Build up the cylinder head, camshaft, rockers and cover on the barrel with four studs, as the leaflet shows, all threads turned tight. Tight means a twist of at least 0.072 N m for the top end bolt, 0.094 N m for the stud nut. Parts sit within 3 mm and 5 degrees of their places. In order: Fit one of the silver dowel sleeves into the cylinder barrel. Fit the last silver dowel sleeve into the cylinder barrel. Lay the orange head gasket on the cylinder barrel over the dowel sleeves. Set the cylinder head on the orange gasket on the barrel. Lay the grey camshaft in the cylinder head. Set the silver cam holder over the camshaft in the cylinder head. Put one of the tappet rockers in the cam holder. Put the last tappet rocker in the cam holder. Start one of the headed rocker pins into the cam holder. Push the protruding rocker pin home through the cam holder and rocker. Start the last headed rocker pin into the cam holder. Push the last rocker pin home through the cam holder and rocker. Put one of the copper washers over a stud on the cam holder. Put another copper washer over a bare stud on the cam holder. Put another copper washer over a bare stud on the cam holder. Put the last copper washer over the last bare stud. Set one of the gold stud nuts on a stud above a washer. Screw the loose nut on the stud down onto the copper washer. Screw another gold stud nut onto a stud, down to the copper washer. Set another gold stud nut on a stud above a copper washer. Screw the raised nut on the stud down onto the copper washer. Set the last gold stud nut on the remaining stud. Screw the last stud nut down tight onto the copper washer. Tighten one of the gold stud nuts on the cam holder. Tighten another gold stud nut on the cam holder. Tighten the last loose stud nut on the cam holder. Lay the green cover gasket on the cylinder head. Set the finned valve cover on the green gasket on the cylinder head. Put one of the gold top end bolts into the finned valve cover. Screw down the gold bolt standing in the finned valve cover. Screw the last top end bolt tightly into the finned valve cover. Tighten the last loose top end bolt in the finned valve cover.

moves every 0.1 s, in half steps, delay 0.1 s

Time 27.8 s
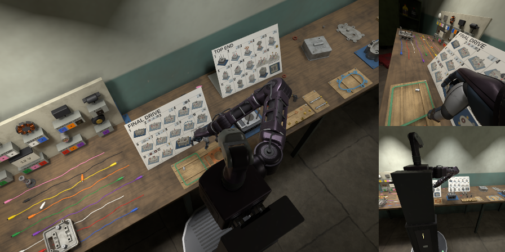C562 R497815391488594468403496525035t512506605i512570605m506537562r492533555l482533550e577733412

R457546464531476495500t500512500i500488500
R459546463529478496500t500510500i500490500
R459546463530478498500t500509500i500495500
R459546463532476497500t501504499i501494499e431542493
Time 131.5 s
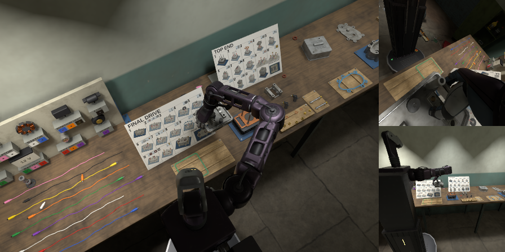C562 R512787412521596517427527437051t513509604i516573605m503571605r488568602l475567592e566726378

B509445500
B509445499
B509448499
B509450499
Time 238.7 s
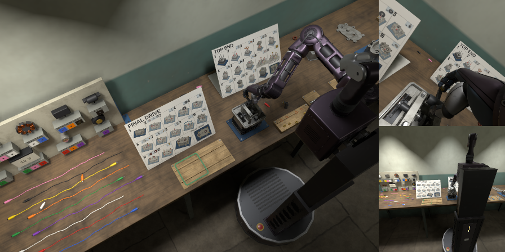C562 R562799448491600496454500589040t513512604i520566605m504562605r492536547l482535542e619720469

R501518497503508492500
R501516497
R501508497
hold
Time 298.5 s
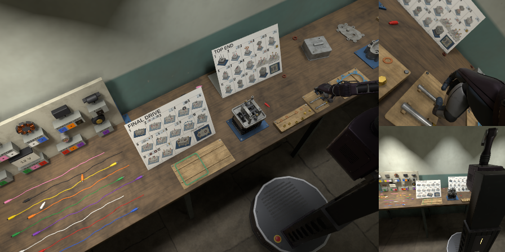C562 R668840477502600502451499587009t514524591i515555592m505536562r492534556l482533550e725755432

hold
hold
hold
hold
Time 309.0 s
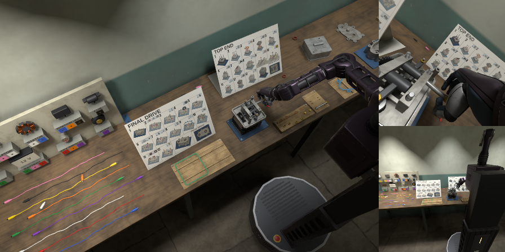C562 R582813454489599493451501587010t514524590i515555591m505537562r491534555l482533550e658747453

R534500510485500528500e579510505
R527500500489500522500e559506501
R512500485494500510500
R496498475
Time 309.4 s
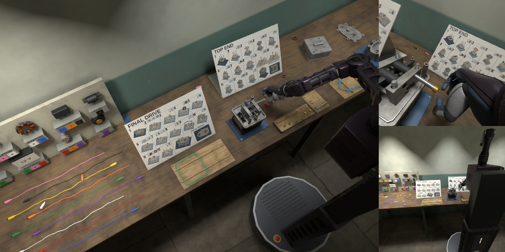C562 R588813455471594483450500587010t514524590i515555591m505537562r491534555l482533550e674749455

R481498476500500500500
R471500479
R470500481
R470500481
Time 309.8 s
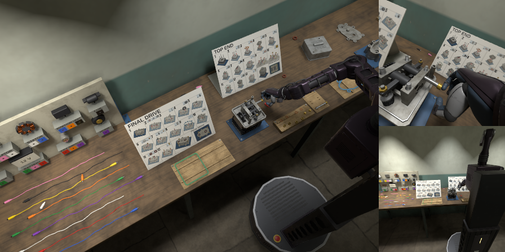C562 R584812451471594483450500587010t514524590i515555591m505537562r491534555l482533550e672751454

R470500481
R477500485
R489498492
hold
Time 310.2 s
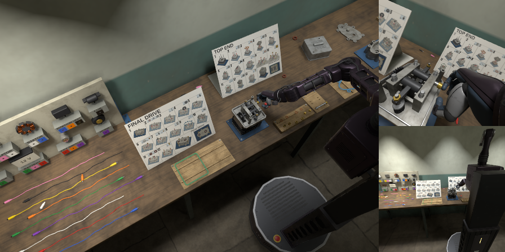C562 R578813448471594483450501587010t514524590i515555591m505537562r491534555l482533550e666752453

hold
R499500498
R495500496
R492500493
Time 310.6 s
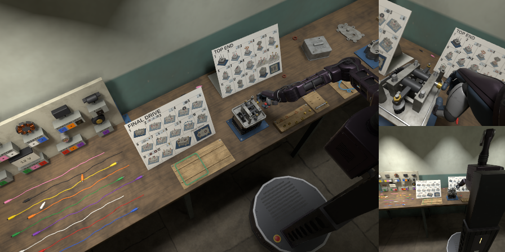C562 R578813448471594483450500587010t514524590i515555591m505537562r491534555l482533550e666752453

R489500492
R489500492501500502500
R489500492e488498499
R492500493
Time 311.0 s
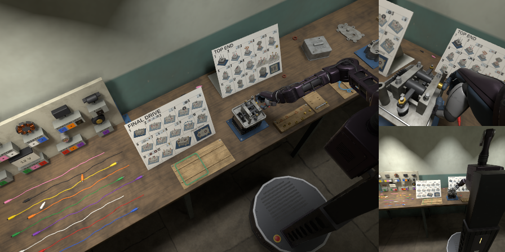C562 R577813447470594483451500587009t514524590i515555591m505537562r491534555l482533550e664753452

R498500496
R499498498
hold
hold
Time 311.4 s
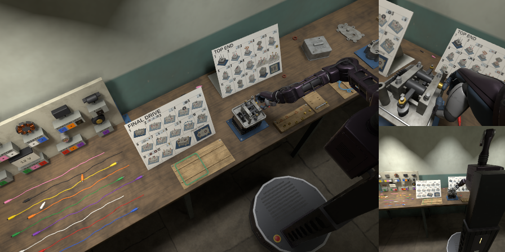C562 R576813447470594483451500587009t514524590i515555591m505537562r491534555l482533550e664753453

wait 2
R502498499i500500501
R520498508
R542498521
R572502531501500497500
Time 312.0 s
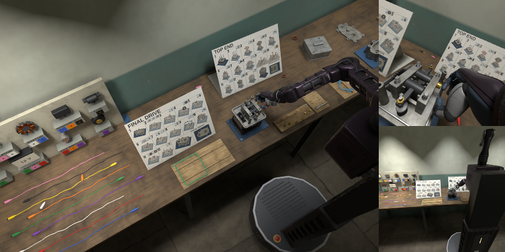C562 R578812448470594483451500587010t514524590i515555592m505537562r491534555l482533550e666752453

R595510532504500494500i500500499
R602522524504500491500e583488500
R604530519505500488500e580490495
R602532515507500487500e578494489
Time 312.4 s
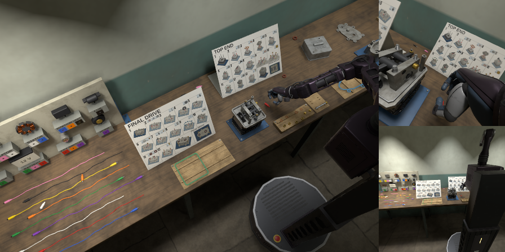C562 R597815455474595485451500587010t514524590i515555592m505537562r491534555l482533550e683750454

R603536512507500487500e575496484
R602536515507500487500e573494481
R602534515507500487500e571492477
R604534514505500488500e570492473
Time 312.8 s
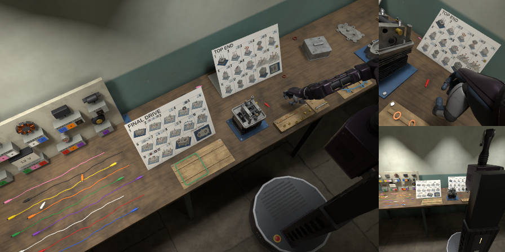C562 R620823459482598490451500587010t514524590i515555591m505537562r491534555l482533550e699749451

R604534514505500488500e567488473
R602536515507500487500e560490472
R603536517508500489500e556490469
R603534517508500489500
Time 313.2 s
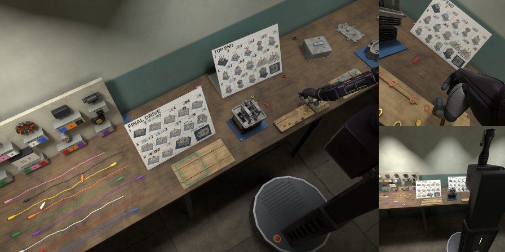C562 R643830462491599495451500587010t514524590i515555591m505537562r491534555l482533550e714747445

R602534515507500487500
R602534515507500487500
R595532514505500488500
R558520508
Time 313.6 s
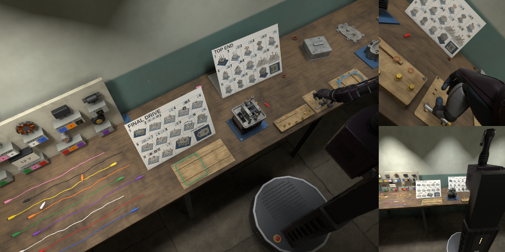C562 R666838466499600500450500587010t514524590i515555591m505537562r491534555l482533550e724745438

hold
hold
hold
hold
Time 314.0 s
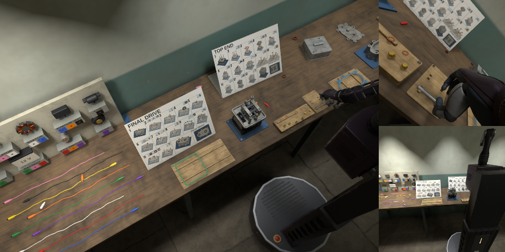C562 R674841467502600501450500587010t514524590i515555591m505537562r491534555l482533550e726745436

hold
R498498501502500499500
hold
R497500499
hold
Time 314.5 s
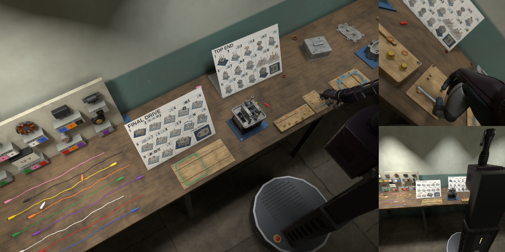C562 R674841468503600502450500587010t514524590i515555591m505537562r491534555l482533550e726745436

hold
R499526498
R499550498498502501500
R499550498e477532507
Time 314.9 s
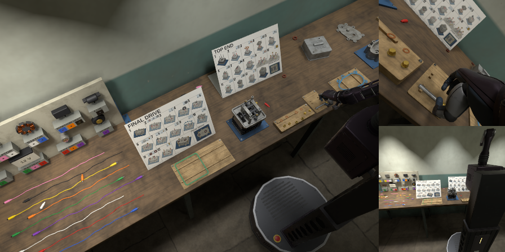C562 R674845468502600501450500587010t514524590i515555591m505537562r491534555l482533550e725747436

R499534498e481520507
R497516499e490510503
hold
hold
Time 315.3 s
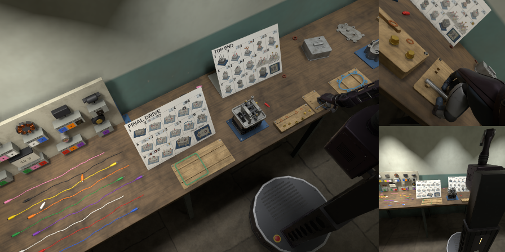C562 R674851468502600501451500587009t514524590i515555591m505537562r491534555l482533550e722752437

R499500498i500500501
Rt500505500i500496501
hold
Rt500504500i500495500
Ri500495500
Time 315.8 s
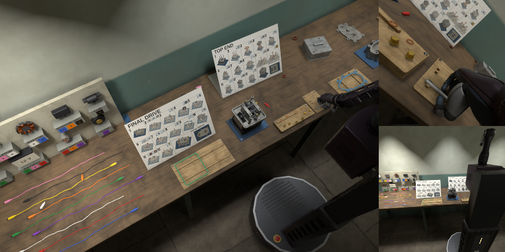C562 R674851468502600501451500587005t514527590i515552592m505537562r491534555l482533550e722752437

Rt500501500i500495500
Ri500495500
Rt500499499i500499499
Rt501502498i501498498m500500499r500500499l501500499
Rt501505497i501495497m500500497r500500498l501500498
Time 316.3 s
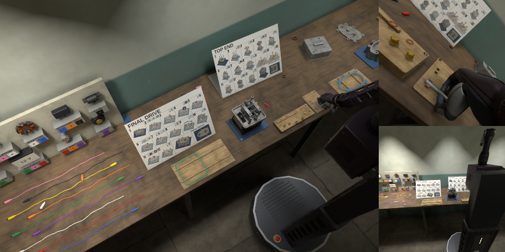C562 R674851468502600501451500587002t514528590i515548592m505537562r491534555l482533550e722752437

hold
Rt500505498i501494497m500500497r500500498l501500498
Ri501494498m500500497r500500498l501500498
Rr500500498
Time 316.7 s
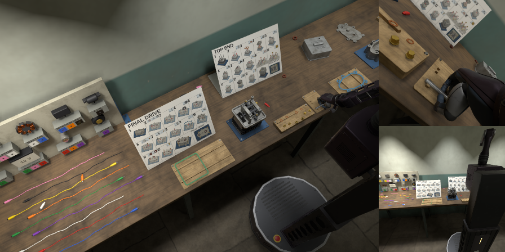C562 R674851468502600501451500587000t515530589i516548591m505537559r491534553l482533548e721752437

Rm500500497r500500498l500500498
Ri501494497r500500498l500500498
Rm500500498r500500498
R499498498m500500498r500500498l500500498
R499486498
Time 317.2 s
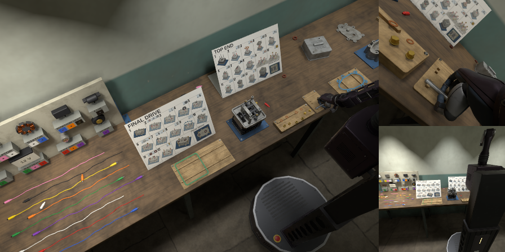C562 R674851468502600501451500587000t515530589i516547591m506537555r492534550l482533545e721752437

R499468498
R495436498t500506498i501493497m500501499r500501499l500501499
R487412496
R462414492
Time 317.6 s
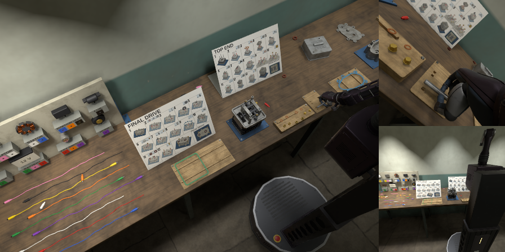C562 R674844468502600501451500587000t514529589i516547591m506537554r492534549l482533544e725747437

R435432486
R418448484t501506497r500501499l500501500
R408456482e457502535
R405458481e445502542
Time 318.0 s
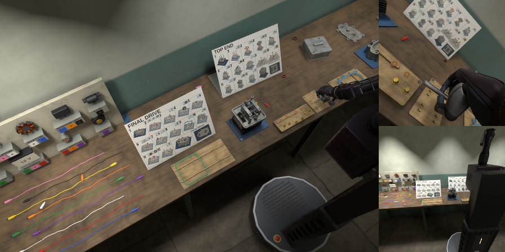C562 R662828465502600501451500587000t514529590i516547591m506538553r492535548l482534543e725742438

R405460481
R404464479499500503500
R403468478
R402472480
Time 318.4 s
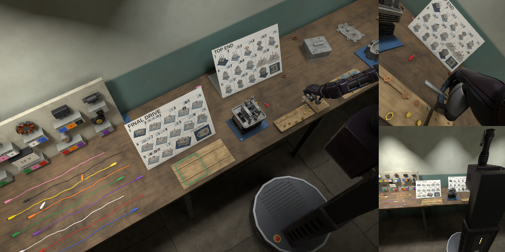C562 R641820461502600501451500587000t514529590i516547591m506538553r492535547l482535543e711743447

R401478481e408510531
R401486479e405510526
R401488477498500501500e405514517
R399490478e403516509
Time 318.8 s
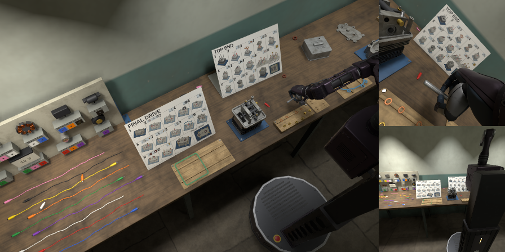C562 R620815457501600500451500587000t514529590i516547591m506538553r492535547l482535543e692746454

R401492479501500502500e403508504
R401494477e395490502
R408494478t502506498r500501499e396472499
R442494487e434474498
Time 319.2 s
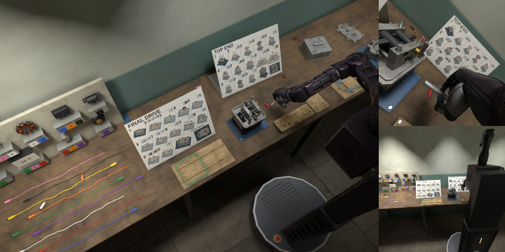C562 R598814453501600500451500587000t514529590i516547591m506538553r492535547l482535543e669747455

Re479488499
R501498497499500503500
hold
R498500496
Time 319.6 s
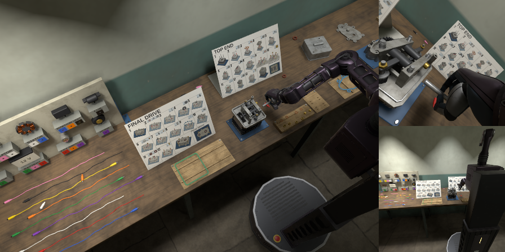C562 R591813451500600500451500587000t515529590i516547592m506538553r492536547l482535543e661744455

R489498492500504500500e483494497
R484494486501510497500e469490496
R481494485e469488496
R482498487e472494494
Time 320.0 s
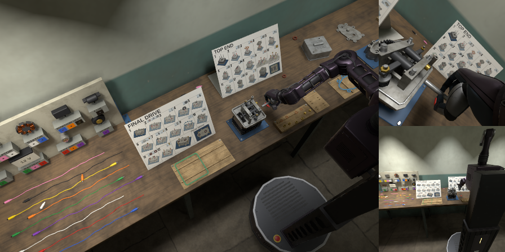C562 R589813450500600500454500589000t515529590i516547592m506538553r492536547l482535543e658743454

R487498493e485494497
R495498496e496494500
hold
hold
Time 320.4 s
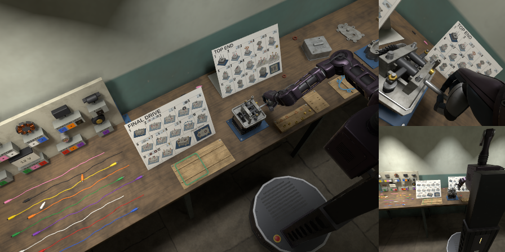C562 R586813449501600500455501589000t515529590i516547592m506538553r492536547l482535543e654742454

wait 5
R498500496
R497500495e493494499
R495500494501502502500e488488499
R493498495e486486498
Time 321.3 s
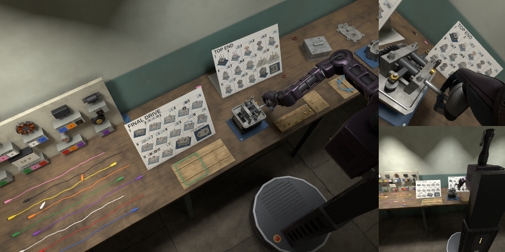C562 R586813448500600500455500590000t515529590i516547592m506538553r492536547l482535543e653741453

R491498496e485490497
R490500494e482488496
R489498492e482488496
R491498491e482488496
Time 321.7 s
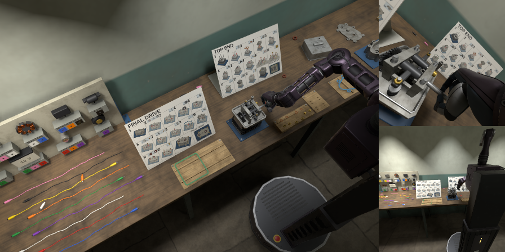C562 R584813447500600500456500590000t515529590i516547592m506538553r492536547l482535543e650739453

R491498491e482488496
R489498492e487496496
R489500492
R489500492
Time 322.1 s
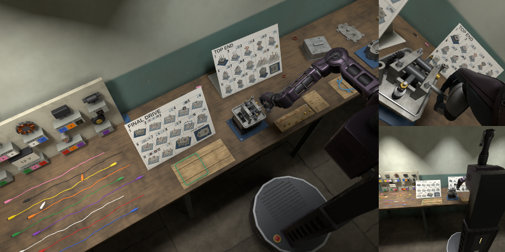C562 R582813446500600500456500590000t515529590i516547592m506538553r492536547l482535543e647737452

R492498493
hold
hold
hold
Rt501503499i501497498
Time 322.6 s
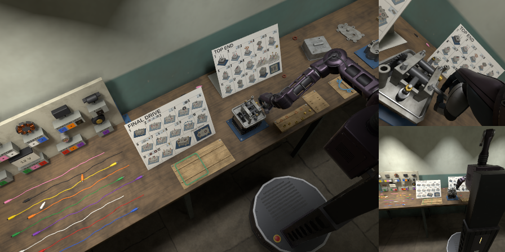C562 R581813445500600500456500590000t515529590i516547592m506538553r492536547l482535543e645737451

Rt499500500i500499500
Rt500498500i500502500
Rt500496500i499504500
Rt500494501i499508499m500499502r500499501l500500501
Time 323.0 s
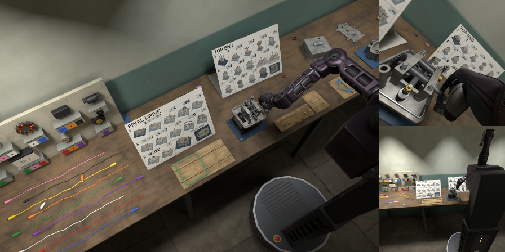C562 R581813445500600500456500590003t514528590i515548592m506538553r492536547l482535543e645737451

Rt500495500m500500505r500497503l500499503
Rt500499500m500500505r500499504
Ri500501500m500500505r500499503l501499504
Rm500499504r500500506l500500503
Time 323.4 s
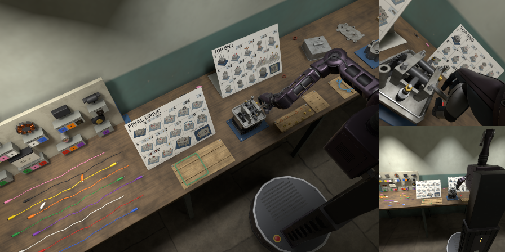C562 R581813445500600500456500590011t515523591i515555591m506537557r492534549l481534545e645737451

Rm500499504
R508500503498496505500
R523500511492490515500l501499502
R533498517486490525500
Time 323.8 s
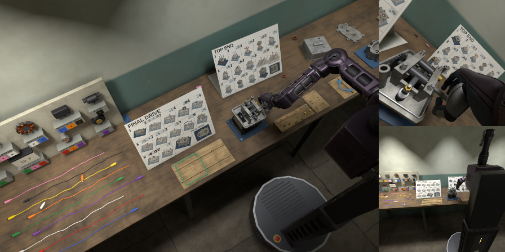C562 R581813446498600500455500589009t515524590i515555591m506536562r492534555l481534548e647737452

R536498518483494529500
R536500513483498529500
R532500506486500525500e576510508
R525500496489500519500
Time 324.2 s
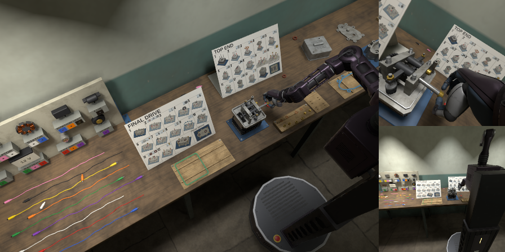C562 R588812449479597488451500587009t515524590i515555591m506536562r492534555l482533550e665740456

R511500481494500510500
R494500476
R480500479
R472500481
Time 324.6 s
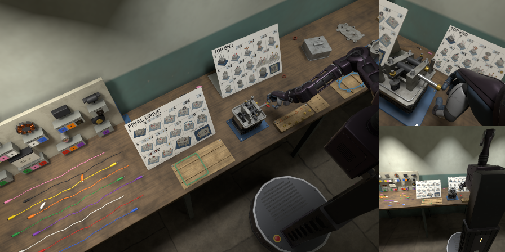C562 R591812447470594483451500587009t515524590i515555591m506536562r492534555l482533550e672742457

R467500479
R467500479i500499501
R470500481
R479500486e476498497
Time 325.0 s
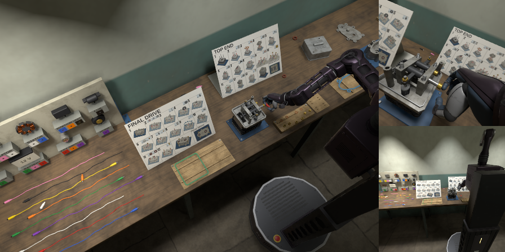C562 R585812443470594483451500587009t515524590i515555591m506536562r492534555l482533550e666743456

R489498492
hold
hold
hold
R495500496
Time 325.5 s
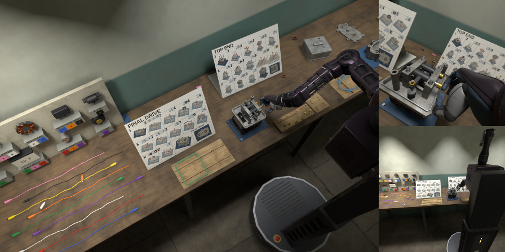C562 R582812441470594483451500587009t515524590i515555592m506536562r492534555l482533550e662743455

R490500494
R489500492
R488500490
R489498492
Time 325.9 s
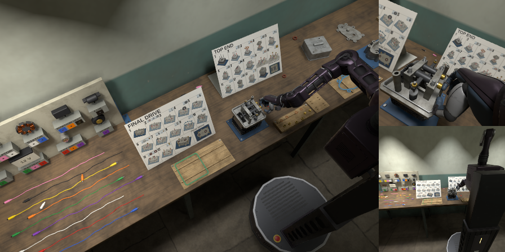C562 R581812441471594483451500587009t515524590i515554592m506536562r492534555l482533550e661744455

R493498495501500502500
R499500498500500500500i500501500
hold
hold
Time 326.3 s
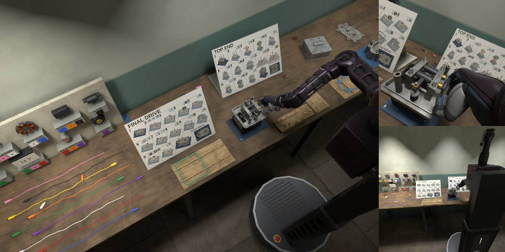C562 R580813441470594483451500587009t515524590i515554592m506536562r492534555l482533550e660744455

Ri500501500
hold
hold
R523496511t500499500
R549496525503496501500
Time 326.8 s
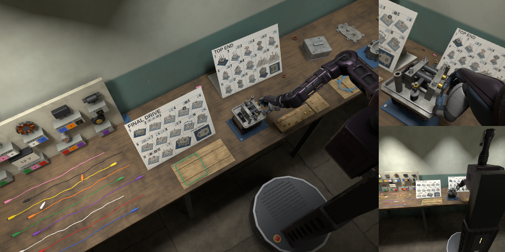C562 R580813441471594483451500587009t515524590i514555592m506536562r492534555l482533550e660744455

R560506525504482498500
R558516517505466493500e555472510
R544522507509454491500e533470508
R529528496511450490500
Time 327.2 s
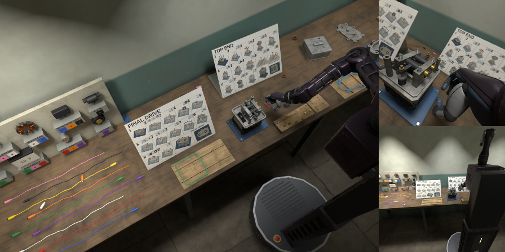C562 R592814446475595482440499580010t515524590i515556592m506536562r492534555l482533550e673741457

R522530491511448490500
R524530490511448490500
R524530490512448492500
R525530492512446494500
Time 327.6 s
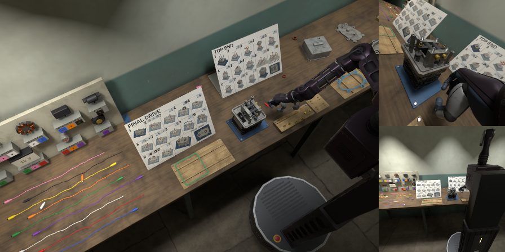C562 R599821445489598482414499551010t515523590i515556592m506536562r492534555l482533550e674737458

R524530490513448495500
R523530488513450498500
R526530489513448498500
R526530489513448500500
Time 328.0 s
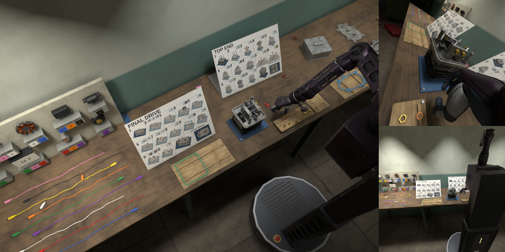C562 R604827443497599490401499514010t515523590i515556592m506536562r492534555l482533550e673736458

R526532489514448502500
R524530490513450500500
R514518493509470500500
hold
